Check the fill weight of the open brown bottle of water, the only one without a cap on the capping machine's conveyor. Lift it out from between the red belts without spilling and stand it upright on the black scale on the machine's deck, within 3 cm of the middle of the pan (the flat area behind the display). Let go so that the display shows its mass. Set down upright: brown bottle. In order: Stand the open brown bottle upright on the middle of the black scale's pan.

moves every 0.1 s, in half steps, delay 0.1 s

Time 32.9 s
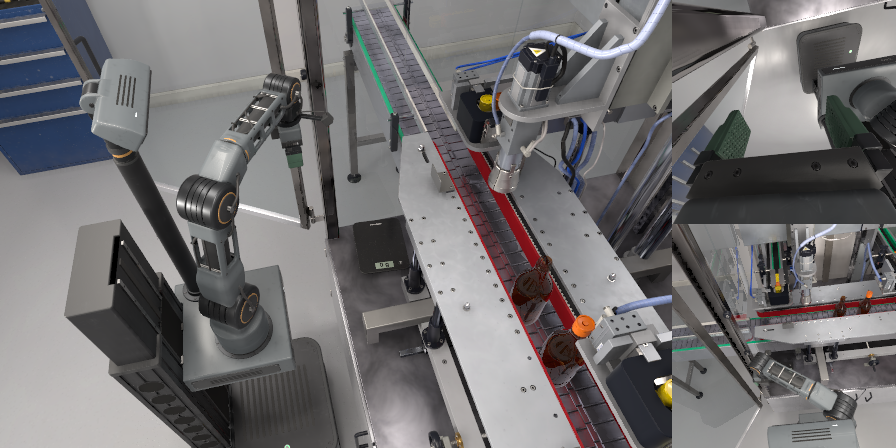C551 R456724489500600500519500402094e422682411

hold
R510500490503500498500
R526498477507500496500
R547496458512500493500
R566498441517500489500
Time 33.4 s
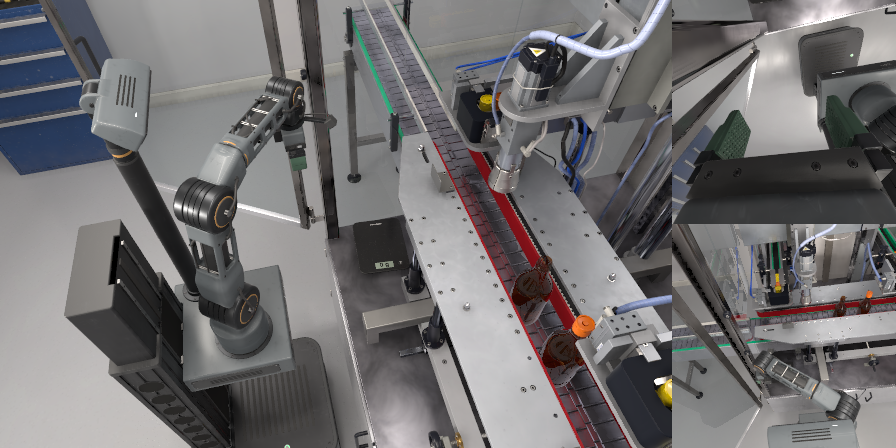C551 R460723485502600503519503402094e422682409

R578496430519502485500
R582496425519504480500
R583496427515504478500
R585496426514504476500
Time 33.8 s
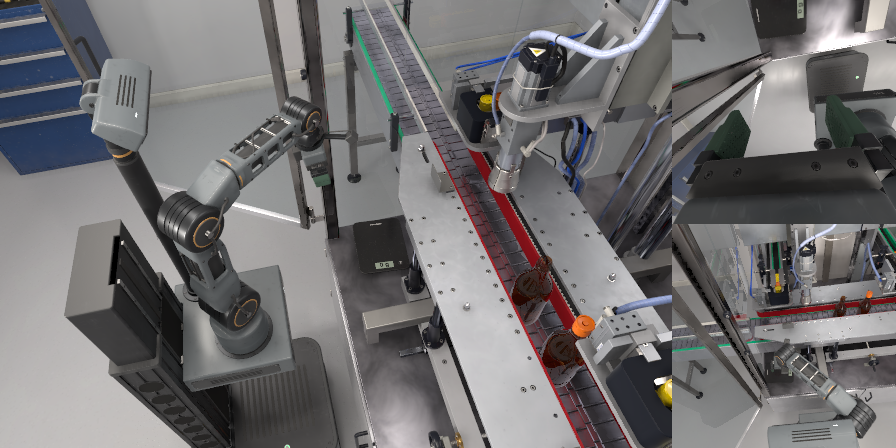C551 R477723470514598517519514403094e416681398

R585494423511504474500
R585494423508506473500
R587494422506506469500
R587494422503506469500
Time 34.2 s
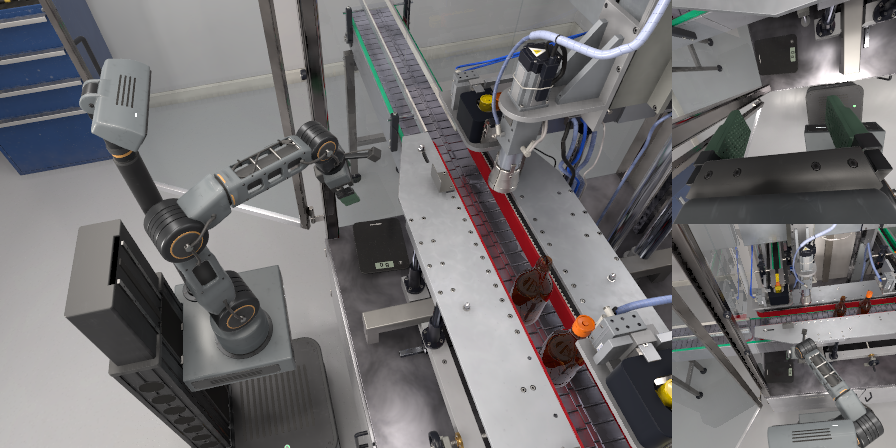C551 R495722454532592524519518404094e410681393

R588494419499506469500
R586494420496504468500
R587494422493504467500
R587494422491504466500
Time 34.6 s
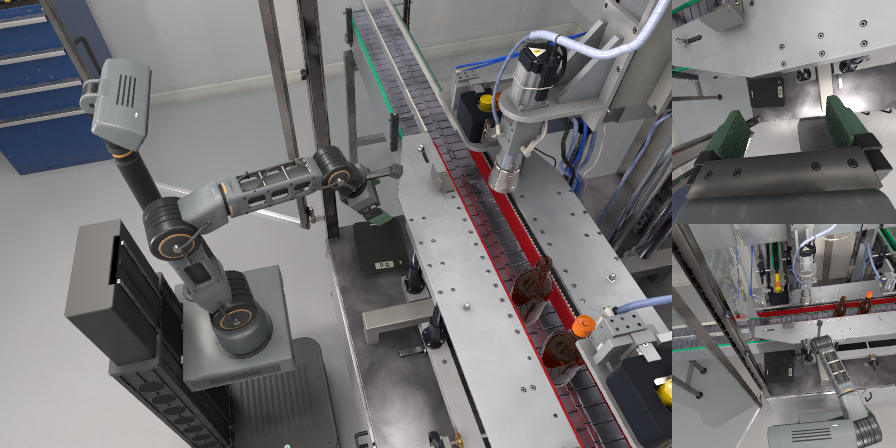C551 R513721437553582522520513403094e407681394

R588494424489504467500
R591496425488504470500
R594496427491510471500
R596498431498516471500
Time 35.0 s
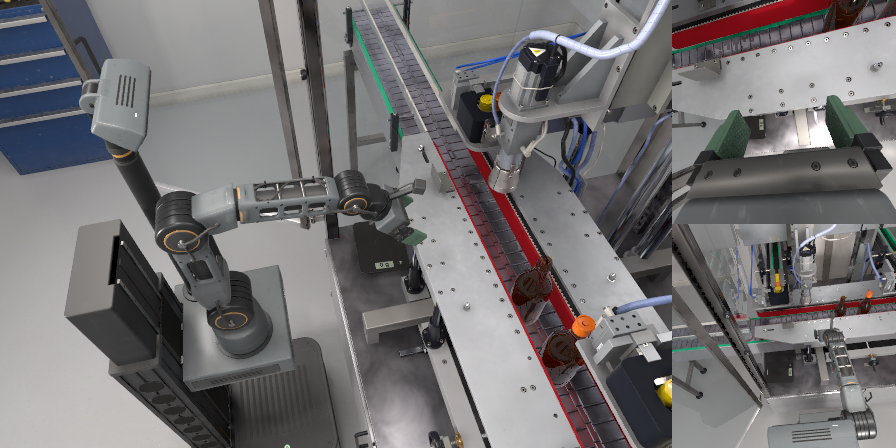C551 R532720420570569514518502402094e412681397

R597498432501518472500
R599498436503518473500
R601500444503514473500
R604502449501512472500
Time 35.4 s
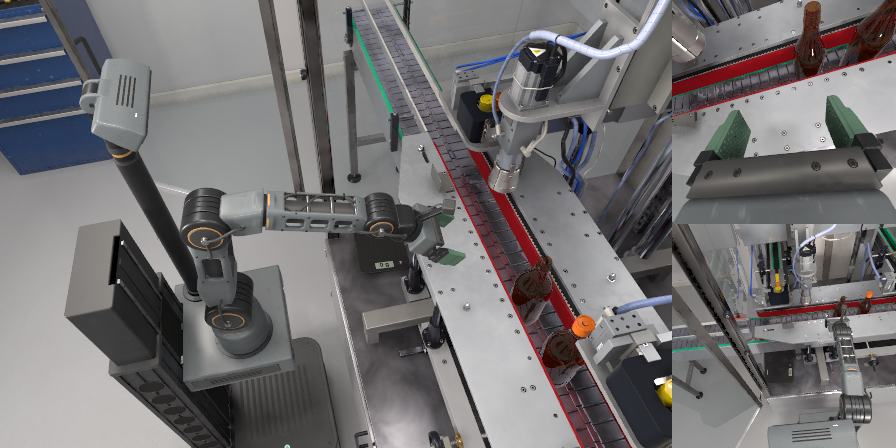C551 R552719406584554506506500400094e424681399

R607506459501510477500
R606510469500508484500
R590512480500504491500
R569510492500502496500
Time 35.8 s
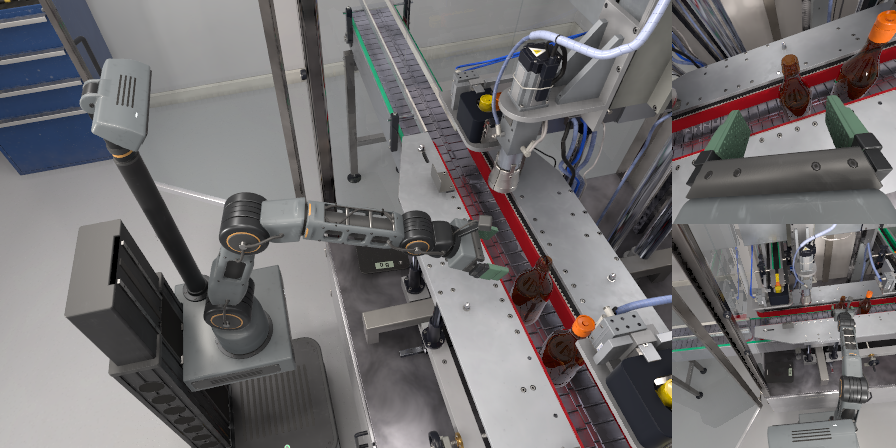C551 R574721398591542500500500400094e443685399

R540506498
R517504502
hold
hold
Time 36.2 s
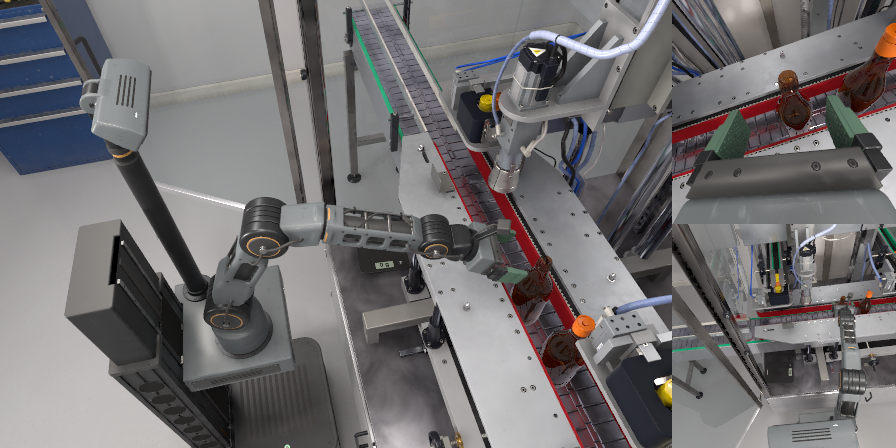C551 R581722397591541499499500400094e452689398

R515504498500500500489
R531510494500500500479
R548520492500502500500
R559522490500502500468
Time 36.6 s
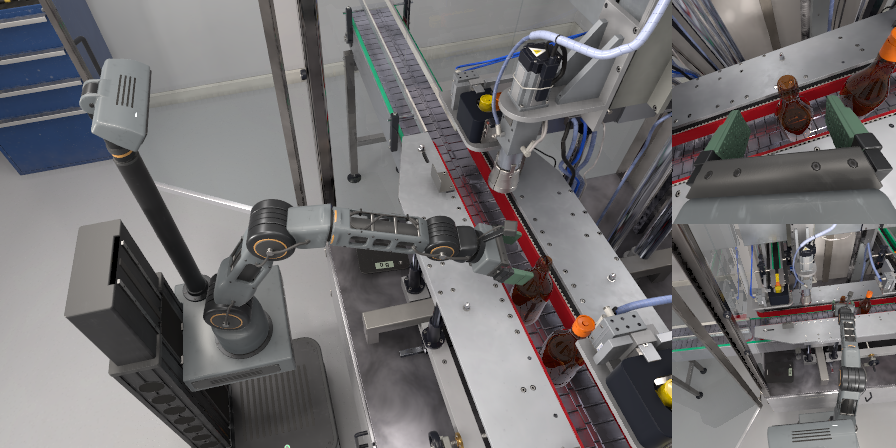C551 R586723397591541499499500400094e455691398

R561522491
R560520492500500500460
R546516497499500498460
R531512499499500498460
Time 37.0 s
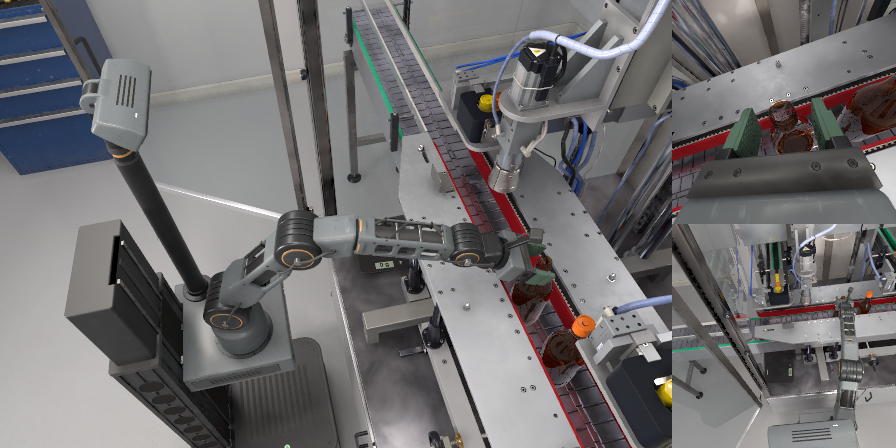C551 R599728395591541499499500400058e467699398

R514504501502500499460
R504500500502500499460
R500500500500500500464
hold
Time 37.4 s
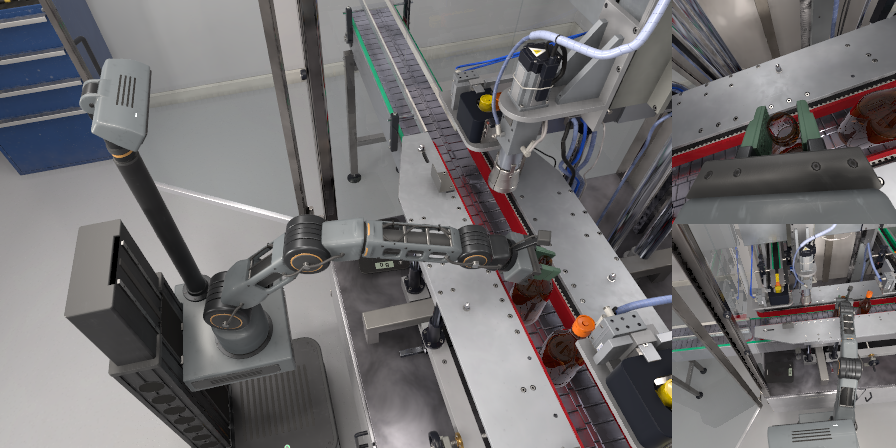C551 R601729395591541499499500400032e471703398

hold
hold
R498494501e498492501
R498482501e498480501
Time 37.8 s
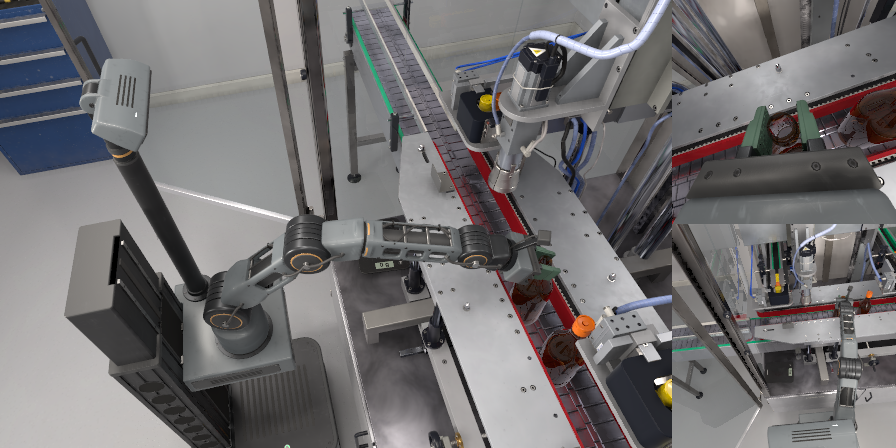C551 R601729395591541499498500400032e471703398

R498464501e498466501
R497448499e498458501
R497436499e497456499
R497442499e498456501
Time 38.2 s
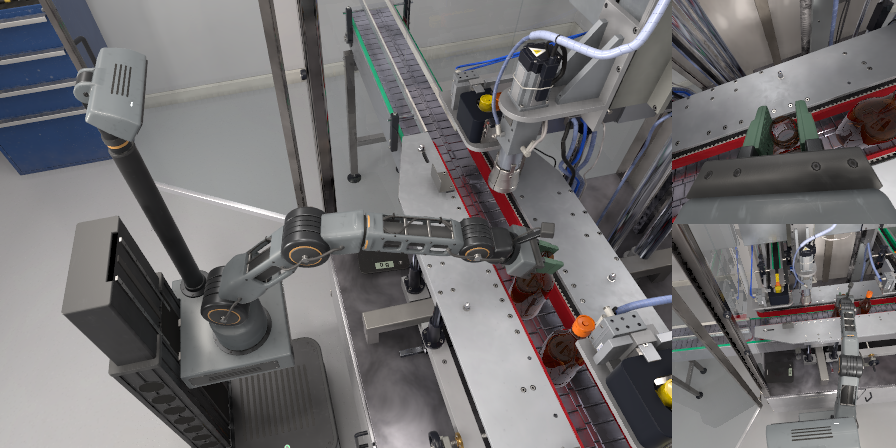C551 R601722395591541499499500400029e471697398

R497448499e498458501
R499458498e500460500
R500456500e500458500
R498452501e498456501
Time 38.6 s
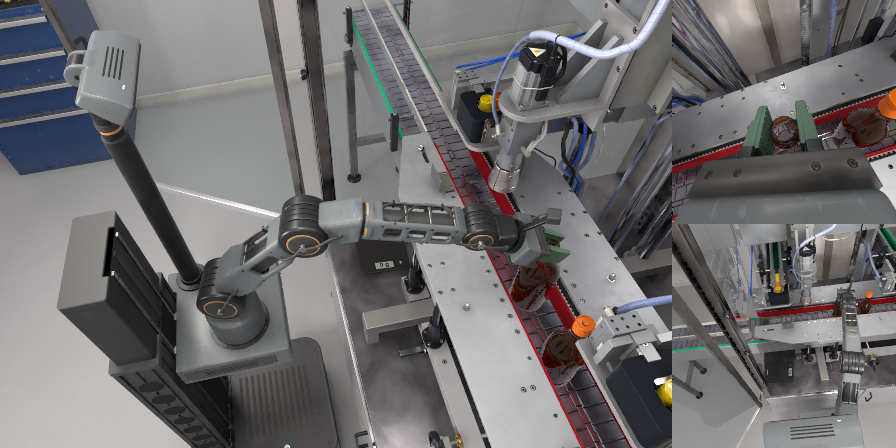C551 R602712395591541499499500400029e471688398

R497454502e498456501
R497454499e498456501
R497454499e500456500
R497454499e500458500
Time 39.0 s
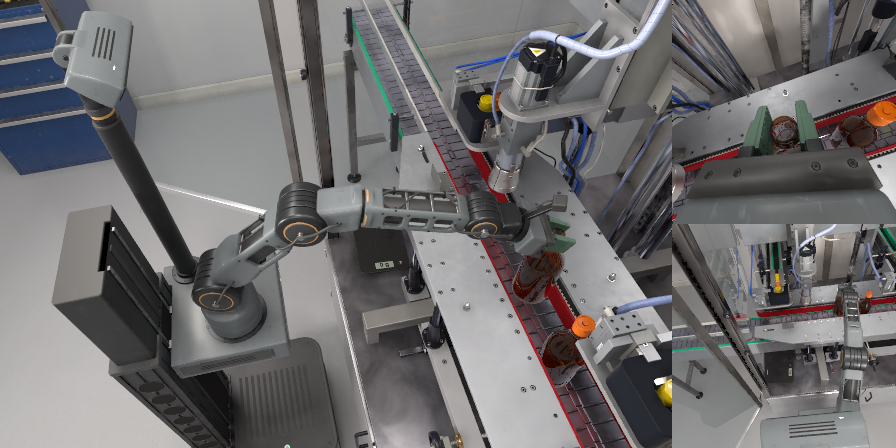C551 R601703395591541499499500400029e471678398

R498456501e500460500
R498458501e500460500
R498462501e500458500
R497472499e500462500
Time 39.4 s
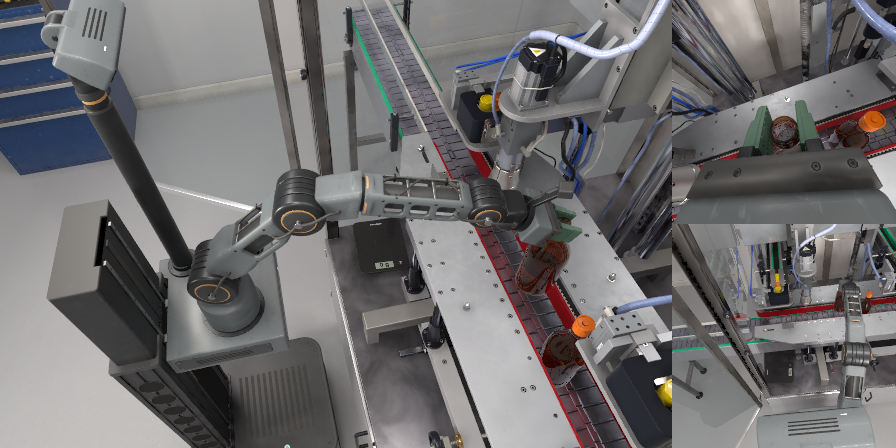C551 R602694395591541499499500400029e471670398

R497486499
hold
hold
hold
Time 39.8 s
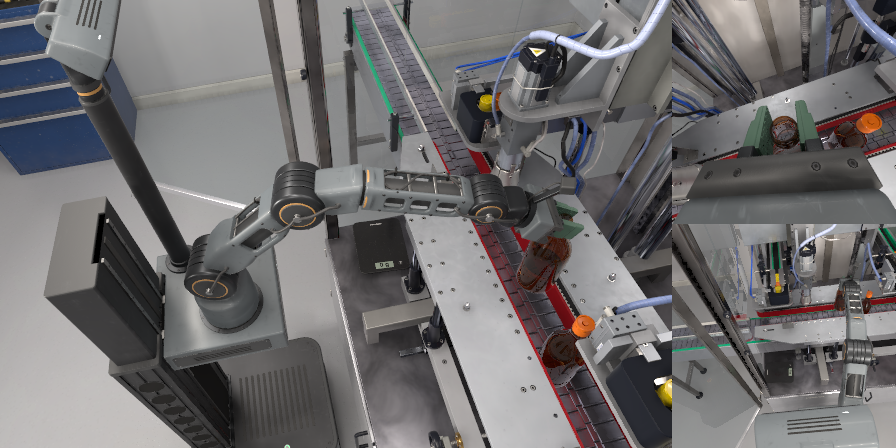C551 R602692395591541499499500400029e471665398

hold
R490494506
R479494516500498500500
R464492527500496500500
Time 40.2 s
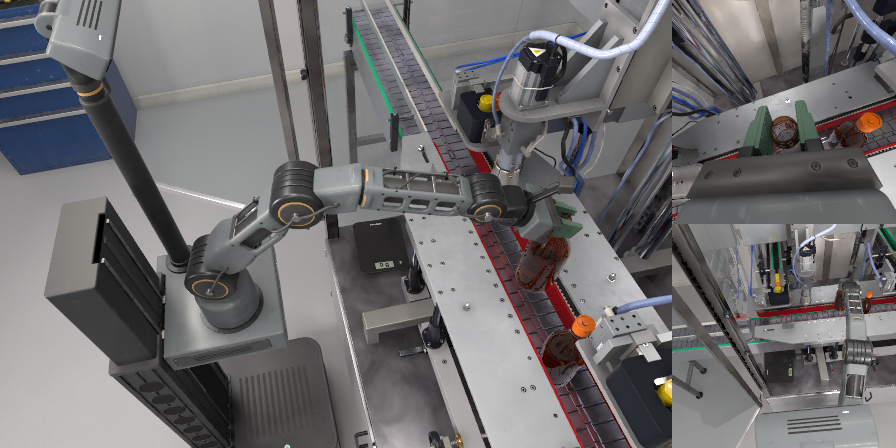C551 R600692396591541499499500400029e470665398

R453490535500494500500
R441492546500492500500
R429490558500490500500
R419490563501488502500
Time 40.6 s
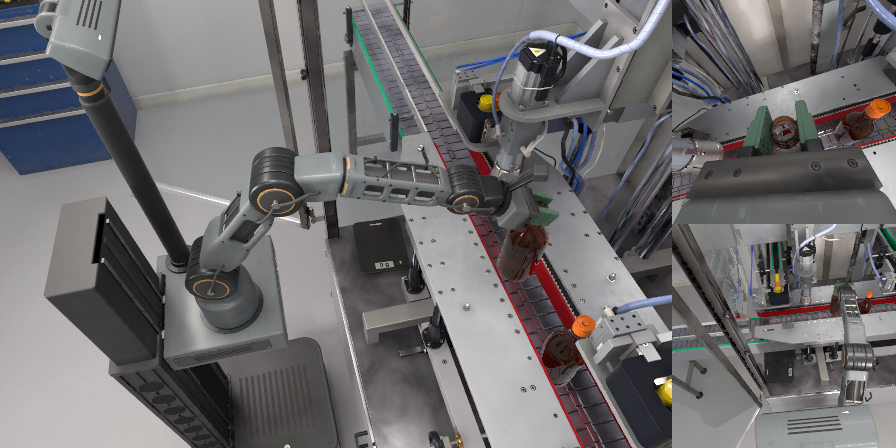C551 R590691404591541503504500400029e462658400

R413490569501488502500
R411490570500486500500
R412490572499484498500
R412492572500484500500
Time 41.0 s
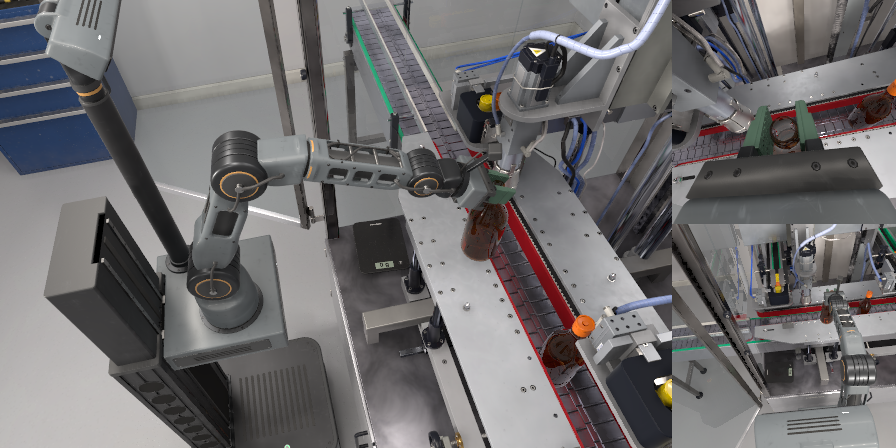C551 R571690419590541512513500401029e446649402

R412492572500484500500
R410494573500482500500
R410494573500480500500
R410492573500480500500
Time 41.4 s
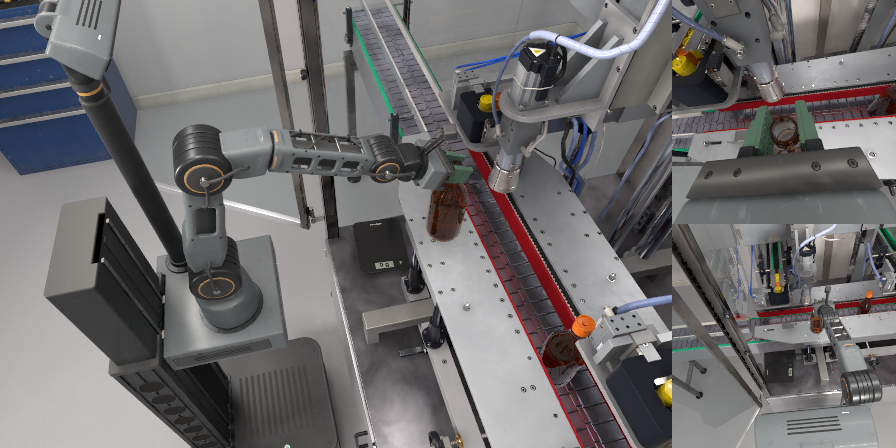C551 R552689434588541523526500403029e431645402

R413492574500478500500
R411492574500478500500
R409494575500476500500
R410494573500476500500
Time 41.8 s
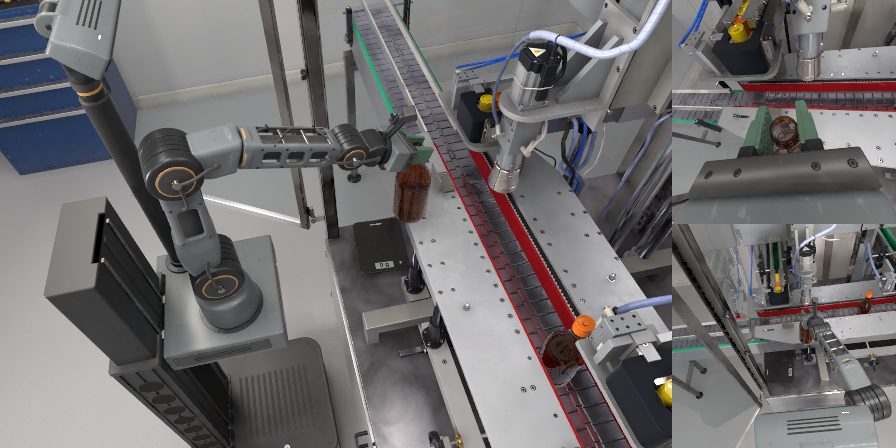C551 R534688450583541537540500408029e418643399

R413494571499476498500
R423492563499478498500
R434494555500480500500
R447500545500484500500
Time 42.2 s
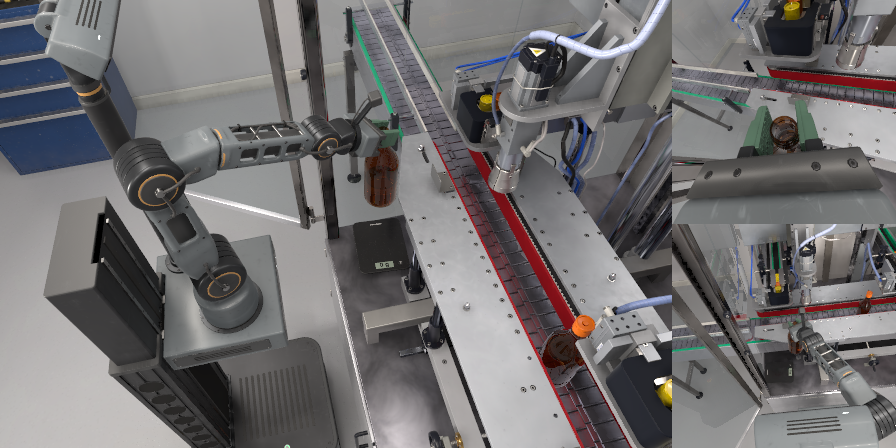C551 R516687464576541550555500416029e410644394

R458510539500486500500
R465528540500486500500
R469550543500486500500
R472570545500486500500
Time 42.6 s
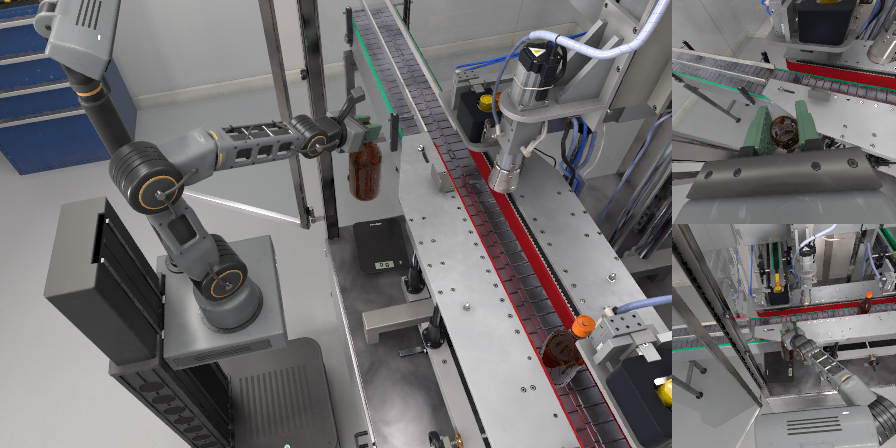C551 R508692473571541558563500422029e409644392

R474584549500486500500
R478594547498488501500
R483598544498490501500
R487602542498490501500
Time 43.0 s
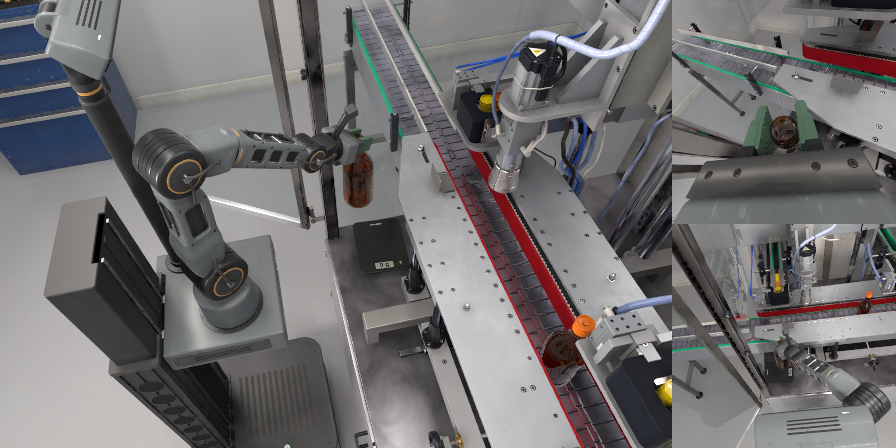C551 R503711483566540564570500428029e418643400

R488602541501492502500
R490602540501492502500
R491602537498492501500
R497600536498494501500
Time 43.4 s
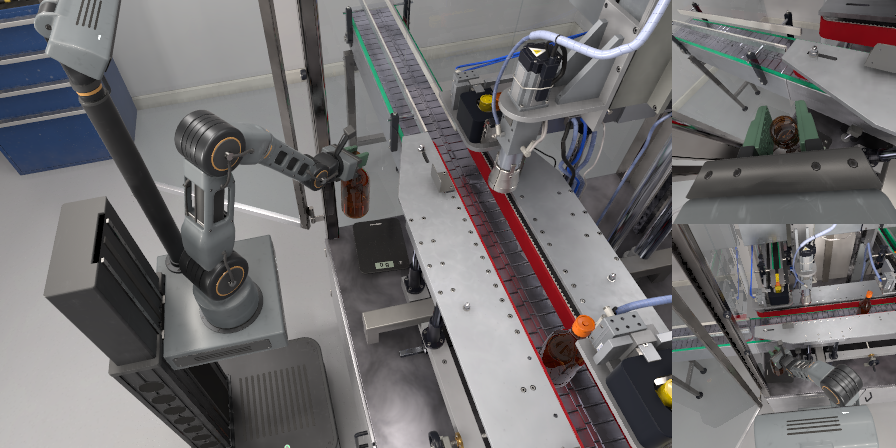C551 R501734492561540568574500433029e432647415

R505600534498496501500
R513602532
R522602527
R530602522
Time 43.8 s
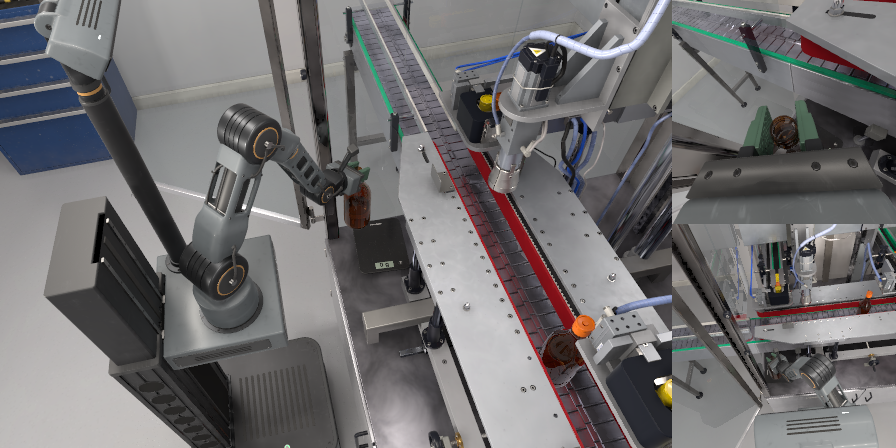C551 R502756499559540569576500435029e446658433

R538596520500502500500
R544590514500506500500
R547580511
R543566508499506503500
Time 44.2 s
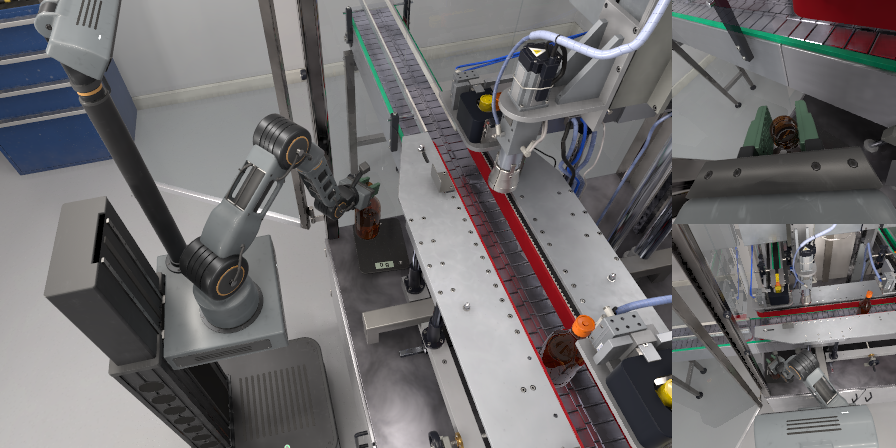C551 R511777503561540568575500433029e458675446

R537550505
R527534503498504501500
R519522501
R511508499500502500500
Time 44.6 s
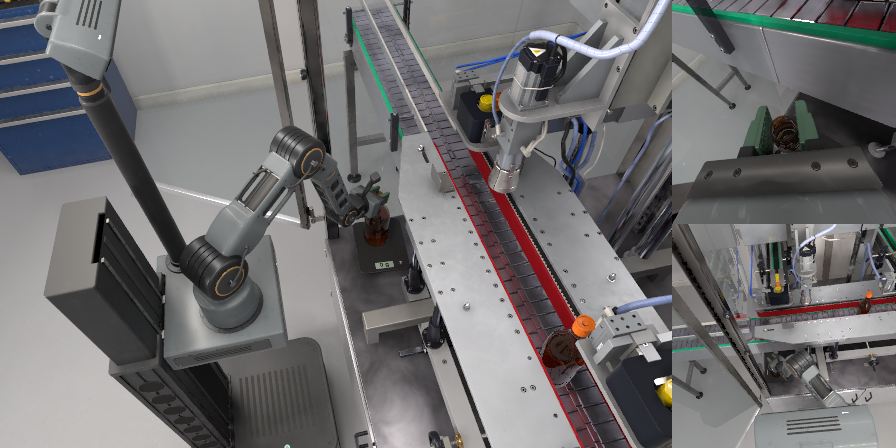C551 R518788505563541566573500431029e465687450

R503500498
hold
hold
R499498498
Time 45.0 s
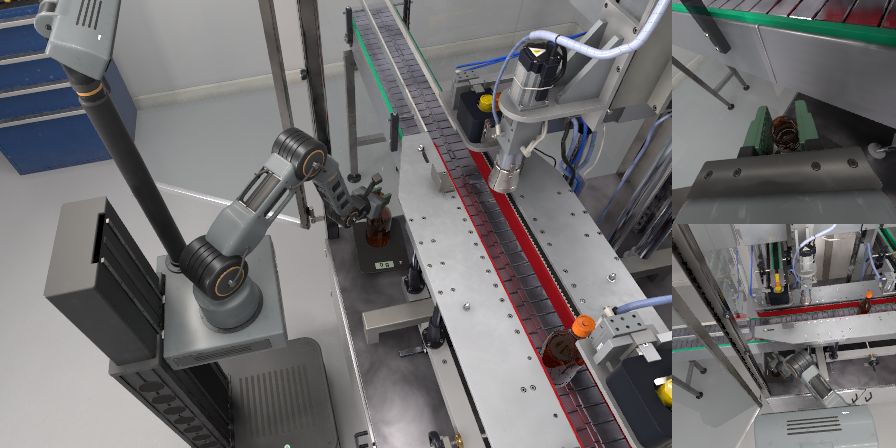C551 R518789505563541566572500431029e466689450

R499504498
R499508498
R499508498
R499496498
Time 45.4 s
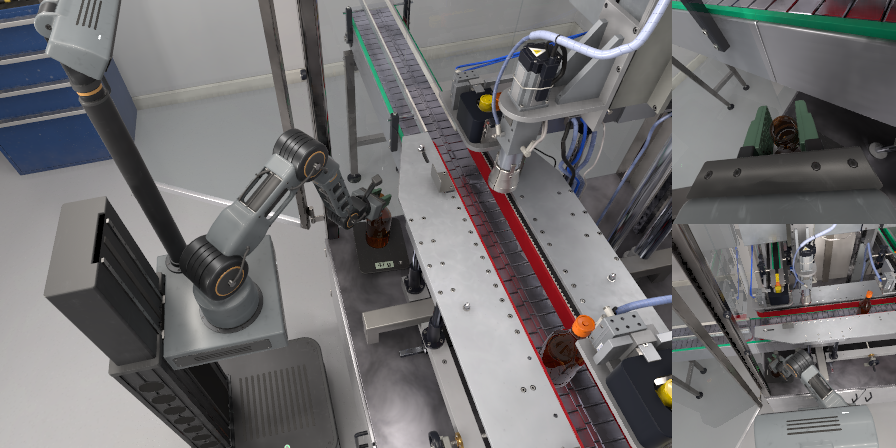C551 R519790505563541566572500431029e466690451

hold
hold
hold
hold
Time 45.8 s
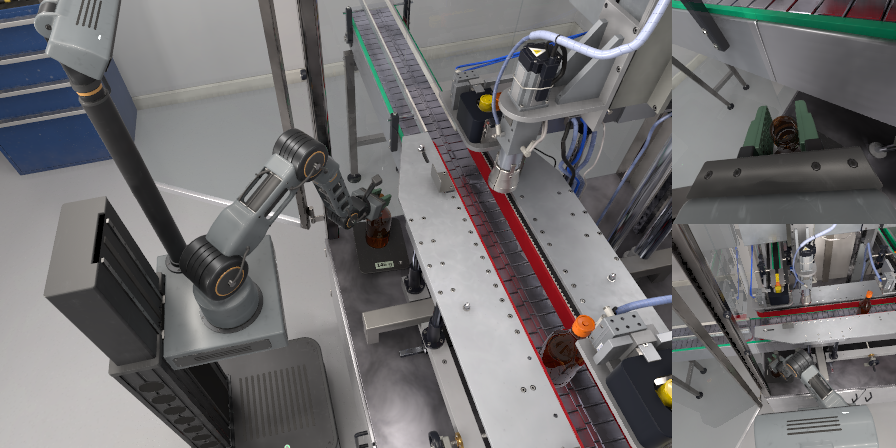C551 R518790505563541566572500431029e466690451

hold
hold
R500498500
R500502500500500500519
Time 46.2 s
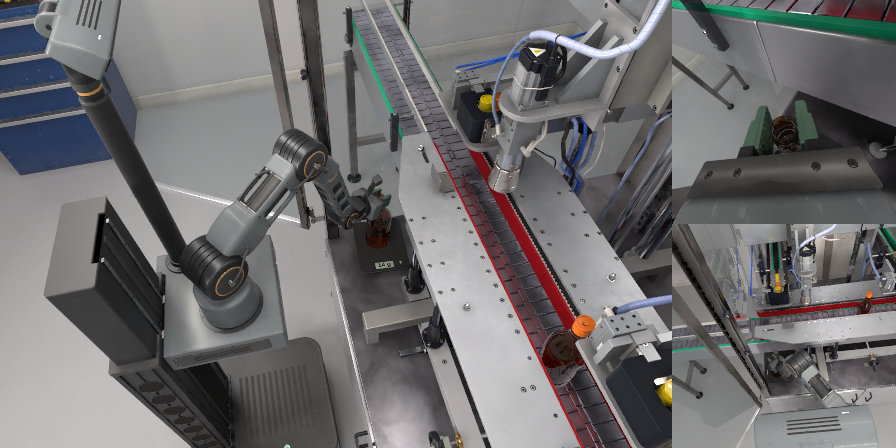C551 R518790505563541566572500431029e466690451

hold
hold
hold
hold
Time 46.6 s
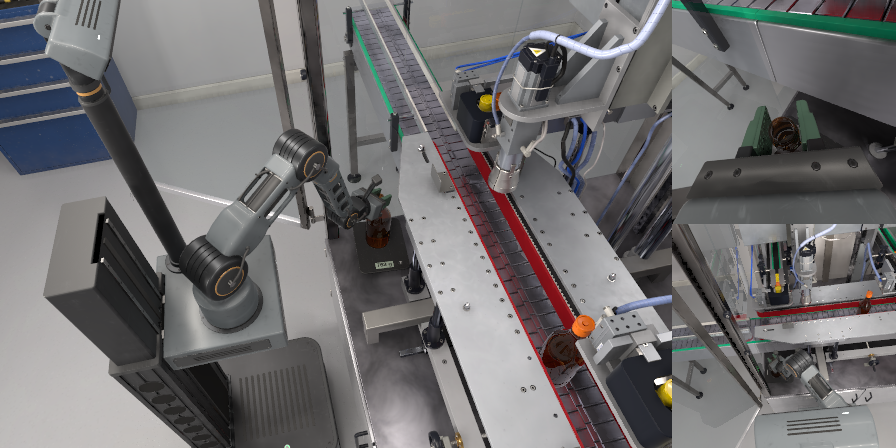C551 R518790505563541566572500431036e466690451

hold
R499500498500500500517
R490494490499500503500
R479486479496500505522
